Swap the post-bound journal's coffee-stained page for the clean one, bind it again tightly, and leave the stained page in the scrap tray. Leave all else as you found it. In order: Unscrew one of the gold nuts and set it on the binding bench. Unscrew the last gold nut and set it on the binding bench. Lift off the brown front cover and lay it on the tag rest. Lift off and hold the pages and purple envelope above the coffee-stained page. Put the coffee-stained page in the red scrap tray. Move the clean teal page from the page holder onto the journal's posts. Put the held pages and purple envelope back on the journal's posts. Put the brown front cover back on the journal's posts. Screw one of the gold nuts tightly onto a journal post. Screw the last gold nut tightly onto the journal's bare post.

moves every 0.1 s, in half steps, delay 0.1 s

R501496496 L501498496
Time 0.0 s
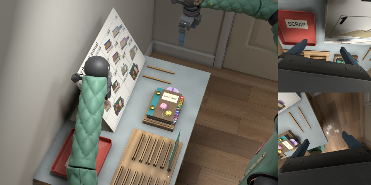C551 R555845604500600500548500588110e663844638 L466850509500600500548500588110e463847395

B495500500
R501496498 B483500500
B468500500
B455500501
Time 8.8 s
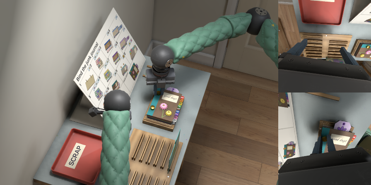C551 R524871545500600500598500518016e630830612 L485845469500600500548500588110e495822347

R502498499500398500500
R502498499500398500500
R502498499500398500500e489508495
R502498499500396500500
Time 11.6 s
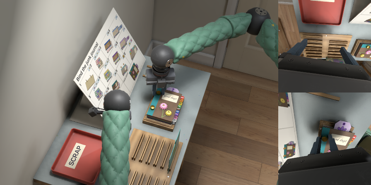C551 R524871545500600500599500488025e630830613 L485845469500600500548500588110e495821347

R502498499500608500500
R502496501500608500500
R502496501500610500500
R502498501500610500500
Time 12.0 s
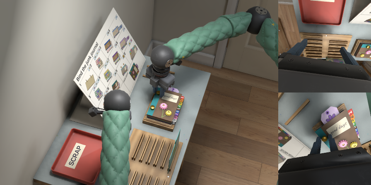C551 R524871545500600500567500426025e630829612 L485845469500600500548500588110e495821347

R502498499499610502500e493494496
R502498499499612502500
R502496501500608500500
R502498501500610500500
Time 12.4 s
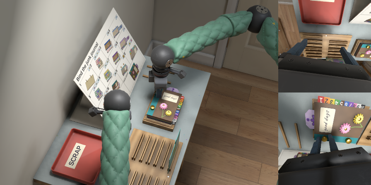C551 R524871545499600500491500400025e630827613 L485845469500600500548500588110e495821347

R502496501500610500500
R502496499500610500500e491494495
R502498499500610500500
R502498499500610500500
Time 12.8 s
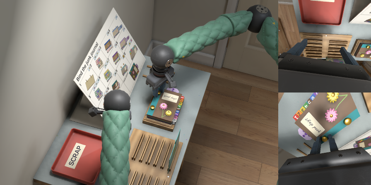C551 R524871545500600500420500440025e630826613 L485845469500600500548500588110e495821347

R502498501500608500500
R502496501500610500500e491496495
R502496501500608500500
R502496499499600502500
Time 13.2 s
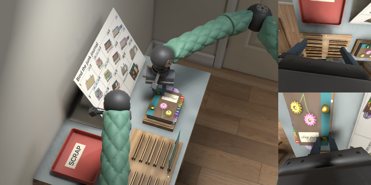C551 R524871545500600500402500519025e630825612 L485845469500600500548500588110e495821347

R502498499500560500500
R502498501500522500500
hold
R502498499500500500475
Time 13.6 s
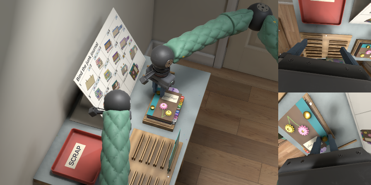C551 R524871545500600500422500563025e630824612 L485845469500600500548500588110e495821347

R502496499
hold
hold
hold
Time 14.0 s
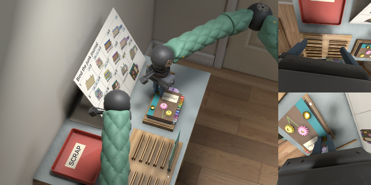C551 R524871545500600500422500563017e630824612 L485845469500600500548500588110e495821347

hold
R502498501500492500500
R502498501500454500500
R502498501500412500500e494508498
R502498501500396500500
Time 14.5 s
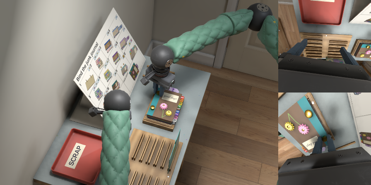C551 R524871545500600500414500550017e630825612 L485845469500600500548500588110e495821347

R502498501500390500500
R502498499500390500500
R502498499500390500500e494508498
R502498501500392500500
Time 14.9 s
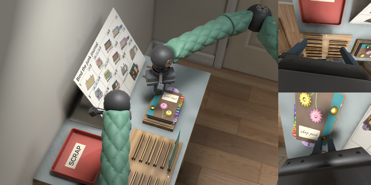C551 R524871545500600500407500463017e630826613 L485845469500600500548500588110e495821347

R502498501500390500500
R502498501500390500500
R502498499500390500500
R502498499500392500500e489508495
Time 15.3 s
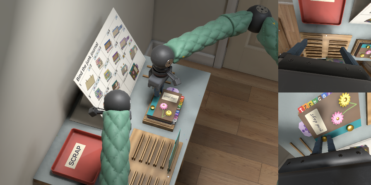C551 R524871545500600500456500410017e630827613 L485845469500600500548500588110e495821347

R501498498500392500500
R502498499500392500500
R502498499500392500500
R502498501500390500500e494506498
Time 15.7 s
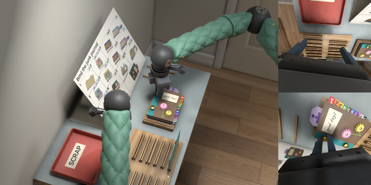C551 R524871545500600500536500407017e630829612 L485845469500600500548500588110e495821347

R502498499500388500500
R502498499500392500500
R502498499500392500500
R502498499500390500500
